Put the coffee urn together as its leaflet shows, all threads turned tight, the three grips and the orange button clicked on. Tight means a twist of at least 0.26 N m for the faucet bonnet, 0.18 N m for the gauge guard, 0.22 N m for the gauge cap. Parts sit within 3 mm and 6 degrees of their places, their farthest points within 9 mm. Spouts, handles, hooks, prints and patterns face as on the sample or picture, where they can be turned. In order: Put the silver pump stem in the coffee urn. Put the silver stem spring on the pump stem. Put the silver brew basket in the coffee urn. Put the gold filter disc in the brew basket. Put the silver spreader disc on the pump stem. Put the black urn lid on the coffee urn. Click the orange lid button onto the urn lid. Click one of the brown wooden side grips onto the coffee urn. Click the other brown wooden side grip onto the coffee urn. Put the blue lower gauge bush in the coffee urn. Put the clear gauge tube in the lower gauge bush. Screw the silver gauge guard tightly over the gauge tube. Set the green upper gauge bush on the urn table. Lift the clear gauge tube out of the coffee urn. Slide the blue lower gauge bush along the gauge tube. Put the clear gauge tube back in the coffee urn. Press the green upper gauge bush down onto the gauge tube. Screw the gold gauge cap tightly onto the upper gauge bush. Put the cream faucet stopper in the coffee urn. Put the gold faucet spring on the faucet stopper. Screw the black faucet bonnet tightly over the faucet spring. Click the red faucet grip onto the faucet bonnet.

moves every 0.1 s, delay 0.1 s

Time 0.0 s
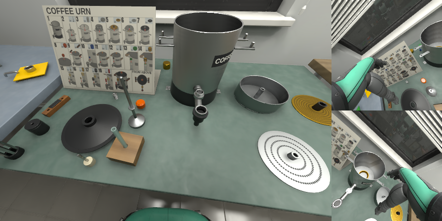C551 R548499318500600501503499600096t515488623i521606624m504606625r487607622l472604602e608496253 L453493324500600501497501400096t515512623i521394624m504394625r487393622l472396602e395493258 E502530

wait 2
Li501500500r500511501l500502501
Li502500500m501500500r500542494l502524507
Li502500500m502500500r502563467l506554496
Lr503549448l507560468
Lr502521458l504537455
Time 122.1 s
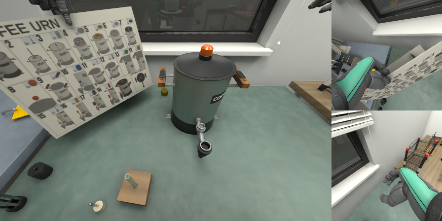C546 R598507351466576555591511540035t515522625i524571626m507572625r490540566l479539560e620508243 L434516349520596482573473437000t515459624i521447625m506447625r490457556l478458551e407493271 E502530

L513521490500481500500
L510525493500484500500
L507525497500488500500
L503516499
L501505499499498500500t503473487i500515494
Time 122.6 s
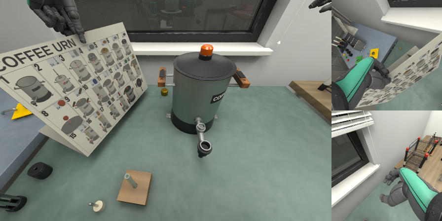C546 R598507351466576555591511540035t515522625i524571626m507572625r490540566l479539560e620508243 L439527346525596489588473461000t515459624i520446625m505447625r490457556l478458551e406495271 E502530

L500499499
hold
hold
L504504501500503500500
L507510502501505500500
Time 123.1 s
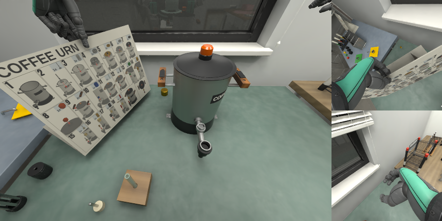C546 R598507351466576555591511540035t515522625i524571626m507572625r490540566l479539560e620508243 L440529346525596488589473463000t515459624i524448625m506446625r490457556l478458551e406496271 E502530

L507513501501505500500
L504512500500503499500e497502499
L502511500
L500510500500501500500
L494509503
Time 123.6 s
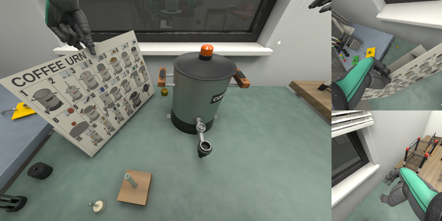C546 R598507351466576555591511540035t515522625i524571626m507572625r490540566l479539560e620508243 L442535346525596487586472458000t515459624i524447625m506446625r490457556l478458551e405497272 E502530

L486506506
L480506508
L477507508
L477509508
L479509508
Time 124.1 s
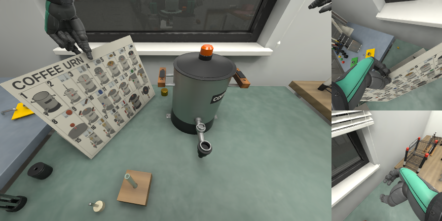C546 R598507351466576555591511540035t515522625i524571626m507572625r490540566l479539560e620508243 L435539349524596487586472457000t515459624i524447625m506446625r490457556l478458551e402500272 E502530

L483508506
L488507505t502479491i497511495m500509496
L493504502t500493498i499504499m500503499
Lt500501500i500499500m499500500
Lt500501500m499499500
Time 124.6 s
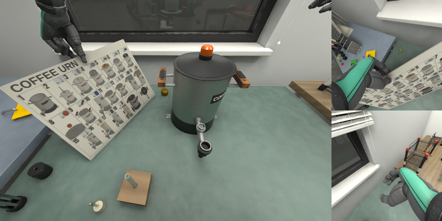C546 R598507351466576555591511540035t515522625i524571626m507572625r490540566l479539560e620508243 L428544353524596487586472457000t515459624i525447626m506446626r490457556l478458551e400503272 E502530

Lt500501499i500498499m500498499
L500499500t500502499m500498499
Lt500506500i500495500m500495500r500501501l500501501
Lt500511500i499489500m500490500r500501502
Lt500512500i499488500m501488500r500502506l501502505
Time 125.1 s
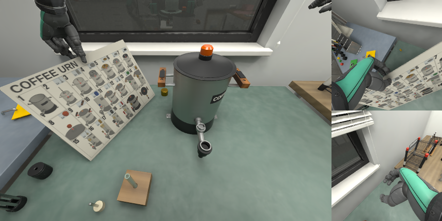C546 R598507351466576555591511540035t515522625i524571626m507572625r490540566l479539560e620508243 L427543353524596487586472457006t515463624i525443625m505442625r490457556l478458551e400503272 E502530

Lt500509500m501492500r500501504l501501504
Ll501502504
Lr500502503l501502503
Lr500502503l501501503
Lr500501503l500500502
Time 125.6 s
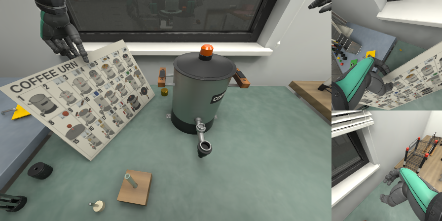C546 R598507351466576555591511540035t515522625i524571626m507572625r490540566l479539560e620508243 L427543353524596487586472457030t515476624i524431625m506430625r490460562l479462557e400503272 E502530

hold
L500499500r500499501l500499501
L499498500r500499501
L498495500r500499501
L497493501e502496499
L495489502e503494499
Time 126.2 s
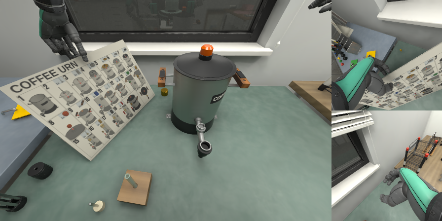C546 R598507351466576555591511540035t515522625i524571626m507572625r490540566l479539560e620508243 L427542353524596487586472457030t515476624i524431625m506430625r490460565l479461559e400503272 E502530

L493487502e503494499
L491483503
L491483503
L494487502
hold
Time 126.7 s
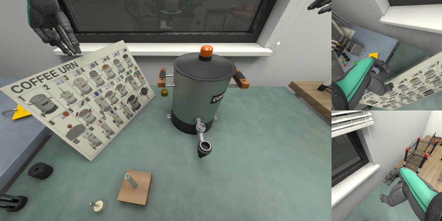C546 R598507351466576555591511540035t515522625i524571626m507572625r490540566l479539560e620508244 L423535354524596487586472457030t515476624i524431625m506430625r490460566l479461559e402500272 E502530

hold
hold
L500492500t500501500i500498500m500499500
L500484500500501500500
L499480501501505500500
L496482501502509501500
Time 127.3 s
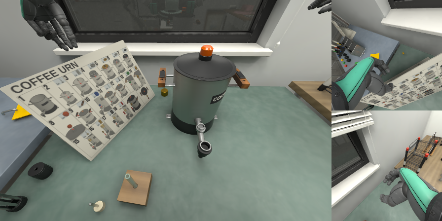C546 R598507351466576555591511540035t515522625i524571626m507572625r490540566l479539560e620508243 L423531355524596487586473456032t515477624i524429625m506430625r490460566l479461559e403499272 E502530

L491481503502512501500
L486480504502514501500
L486483504502513501500
L488488503502509501500
L493494502501505501500
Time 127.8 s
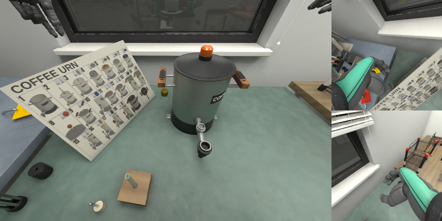C546 R598507351466576555591511540035t515522625i524571626m507572625r490540566l479539560e620508243 L418522356519597485575476439032t515477624i524429625m506430625r490460566l479461559e403498271 E502530

hold
hold
hold
hold
B500500499
B498500491
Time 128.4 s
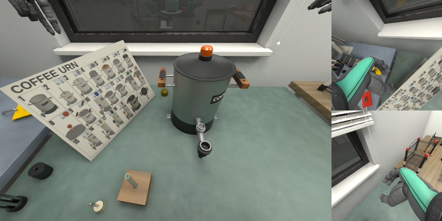C546 R598507351466576555591511540035t515522625i524571626m507572625r490540566l479539560e620508243 L416521357518597485573476436032t515477624i524429625m506430625r490460566l479461559e403498271 E502530

B496501477
B492502461
B489503446
B486504435
B486504427
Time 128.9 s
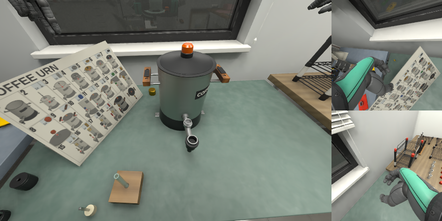C546 R598507351467576555591511540035t515522625i524571626m507572625r490540566l479539560e619508247 L416522357518597485573476436032t515477624i524429625m506430625r490460566l479461559e402497269 E502530

B485505425
B485505426
B486504431
B488503440
B491503452
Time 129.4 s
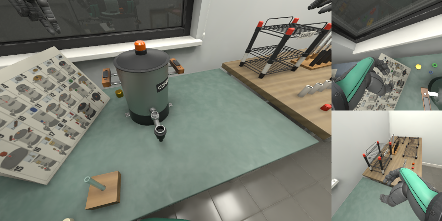C546 R598507351466576555591511540035t515522625i524571626m507572625r490540566l479539560e619508247 L416521357518597485573476436032t515477624i524429625m506430625r490460566l479461559e402498269 E502530

B494502468
B497501484
B499501490
B500502480
B500503463
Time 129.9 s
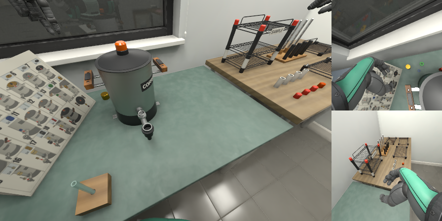C546 R598507351466576555591511540035t515522625i524571626m507572625r490540566l479539560e620508244 L416522357518597485573476436032t515477624i524429625m506430625r490460566l479461559e403498270 E502530

B499505447
B499507436
B499508428
B499508425
B499507425
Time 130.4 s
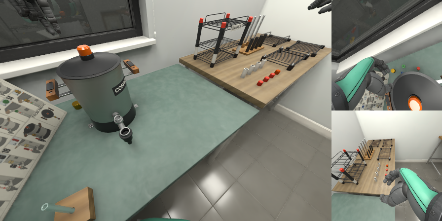C546 R598507351466576555591511540035t515522625i524571626m507572625r490540566l479539560e619508247 L416521357518597485573476436032t515477624i524429625m506430625r490460566l479461559e402498268 E502530

B499507429
B499506438
B499505450
B500503465
B500502482
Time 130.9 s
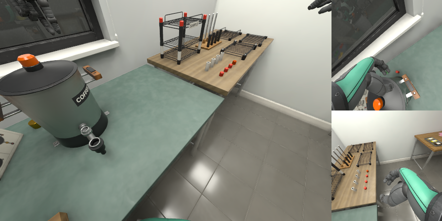C546 R598507351466576555591511540035t515522625i524571626m507572625r490540566l479539560e619508245 L416521357518597485573476436032t515477624i524429625m506430625r490460566l479461559e402498269 E502530

hold
hold
hold
hold
hold
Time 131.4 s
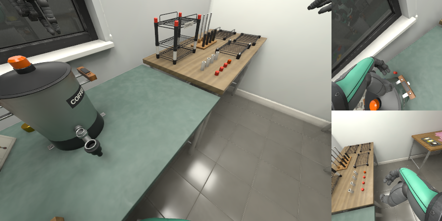C546 R598507351466576555591511540035t515522625i524571626m507572625r490540566l479539560e620508243 L416521357518597485573476436032t515477624i524429625m506430625r490460566l479461559e403498271 E502530

hold
hold
L490501502501505500500
L481502505501510500500
L472505506502514501500
L469507506503517501500
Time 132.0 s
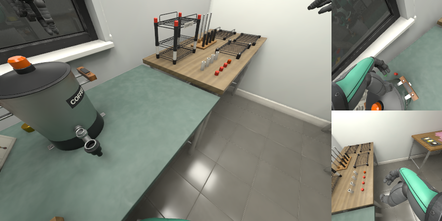C546 R598507351466576555591511540035t515522625i524571626m507572625r490540566l479539560e620508244 L413522358517597485569477431032t515477624i524429625m506430625r490460566l479461559e402499270 E502530

L469509504503519501500
L470511502503519500500
L472513499503519500500
L472515498504519500500
L473517496503519500500e483513487
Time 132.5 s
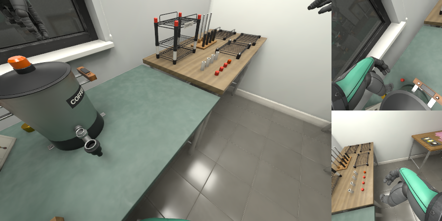C546 R598507351466576555591511540035t515522625i524571626m507572625r490540566l479539560e620508243 L398527360511598484544481412032t515477624i524429625m506430625r490460566l479461559e394505266 E502530

L474519495503519499500e484513487
L475521494503519499500e485513486
L476523493503519499500e486515487
L477524491503519499500
L477526490503519499500
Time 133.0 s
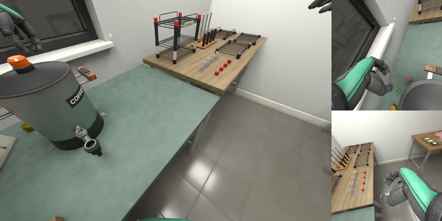C546 R598507351466576555591511540035t515522625i524571626m507572625r490540566l479539560e620508243 L385537357507599486513485402032t515477624i524429625m506430625r490460566l479461559e386511260 E502530

L478527489504519499500
L479529488504519498500
L481530487503519498500
L482532487502519498500
L483534486503519498500
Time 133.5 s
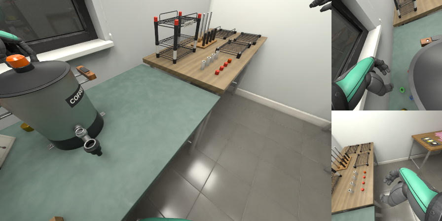C546 R598507350466576555591511540035t515522625i524571626m507572625r490540566l479539560e620508243 L374550351506599489479491403032t515477624i524429625m506430625r490460566l479461559e380520254 E502530

L484536484503519497500
L487538483503519497500
L489540482502519497500
L493543481502519497500e498511500
L497546480502518496500e499511498
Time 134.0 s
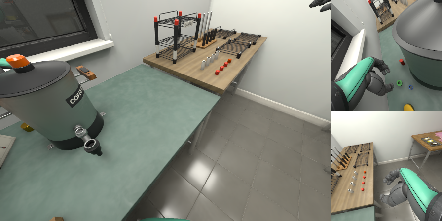C546 R598507350466576555591511540035t515522625i524571626m507572625r490540566l479539560e620508243 L367569344507599491448497415032t515477624i524429625m506430625r490460566l479461559e378527252 E502530

L504548480502517495500
L510547481502515495500
L513539485502512496500
L512528490501508496500
L508515495
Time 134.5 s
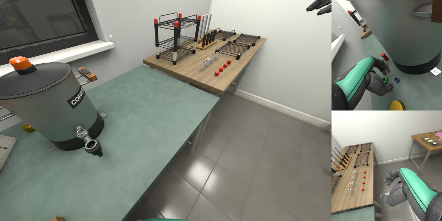C546 R598508351466576555591511540035t515522625i524571626m507572625r490540566l479539560e620509244 L369593335513599492427504432032t515477624i524429625m506430625r490460566l479461559e377535250 E502530

L503505498500501499500
L501500500
hold
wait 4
L499499500
hold
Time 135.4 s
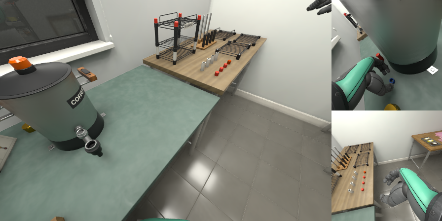C546 R598508351466576555591511540035t515522625i524571626m507572625r490540566l479539560e620508244 L372597334515599492425506435032t515477624i524429625m506430625r490460566l479461559e377536250 E502530

hold
hold
L501508499t500497500i500504500m500503500
L501516499t500496499i500501500m500502499
L501517499t500498500m500502500
L501512500501500500500t500496500i500504500m500505500
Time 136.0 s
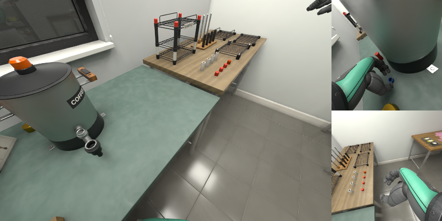C546 R598508351466576555591511540035t515522625i524571626m507572625r490540566l479539560e620509244 L372600333515599492425506435028t515475624i524431625m506431625r490460566l479461559e378537251 E502530

L500506500i500504500
Lt500497500i500504500m500505500
Lt500497500i500504500m500505500
Lt500497500i500504500m500505500
Lt500497500i500504500m500505500
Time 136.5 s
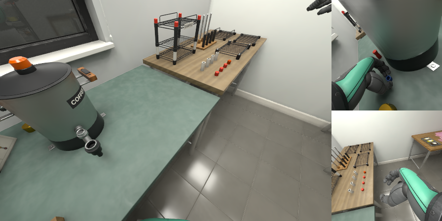C546 R598508351466576555591511540035t515522625i524571626m507572625r490540566l479539560e620508244 L372603333515599492425506435018t515470624i524436625m506438625r490460566l479461559e378538251 E502530

Lt500497500i500504500m500505500
Lt500501500i500504500m500500499
Li500505500m500499499
Li500505500
Lt500498500i499500500m500501500
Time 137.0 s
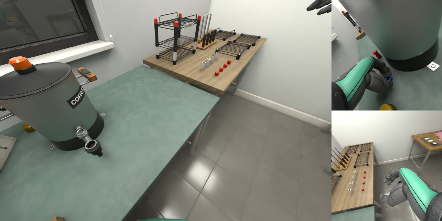C546 R598508351466576555591511540035t515522625i524571626m507572625r490540566l479539560e620508244 L372603333515599492425506435013t515470624i524442625m506441625r490460566l479461559e378538251 E502530

Lt501492498i499501499m500503499r500500499l500500499
L500493499t501491498r500500497l500500497
L500481500i500503499m500503499
L500468500500499500500t500493498i499504498m500504498r500500497l501499497
L501460500500498500500t500492498i499505498r500500497
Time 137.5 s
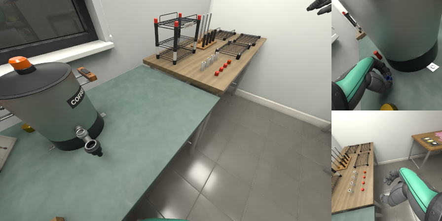C546 R598508351466576555591511540035t515522625i524571626m507572625r490540566l479539560e620508243 L372600333515599493425506435011t515468624i524442625m506441625r490460563l479461557e377537250 E502530

L501455500500497500500m499505498l501499498
L501453502500497500500t501491498r500500497l500500498
L501452502499497499500l500500498e499487498
L502451503499497499500t501490497r500499497l500500498e501486499
L502450504500496500500l500499498
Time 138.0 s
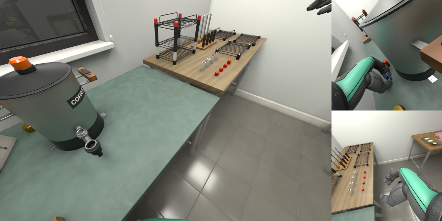C546 R598508351466576555591511540035t515522625i524571626m507572625r490540566l479539560e620508244 L372578334515599493428506431010t515468624i524443625m506442625r491460559l479460553e376532246 E502530

L502449505500495500500
L503449506500495500500r499499499l500499499
L504448507499494500500t500490497m500505498l500499499
L506449509499493500500i499505499r499499499
L508448512500492500500t500489497r500499499
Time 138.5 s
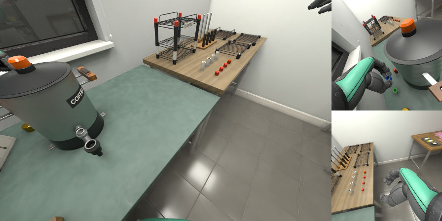C546 R598507351466576555591511540035t515522625i524571626m507572625r490540566l479539560e620508244 L373552337515599494434506425010t515467624i524443625m506442625r490458557l478458551e377525249 E502530

L512449515500489500500
L517450519500486500500i499505498e511478512
L523458521500484500500
L528468522500482500500
L532482520499481500500
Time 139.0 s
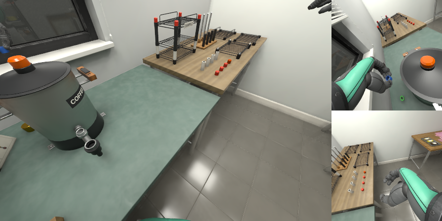C546 R598507351466576555591511540035t515522625i524571626m507572625r490540566l479539560e620508243 L380527345517599498451506413010t515467624i524443625m506442625r490457556l478458551e382516255 E502530

L535492518500480501500
L534499515500482501500
L529503511500486500500t501488496i499506498m500506497
L520504506500491499500
L509503502
